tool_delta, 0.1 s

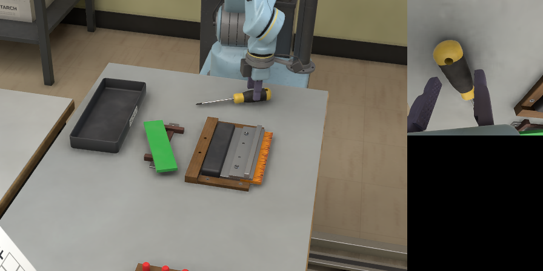R 152 871 1428, -2 100 -1, 20 0 -98, 46. Camera 903, 1 57 82, 100 -3 0

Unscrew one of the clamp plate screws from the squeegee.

R494511477500500521468
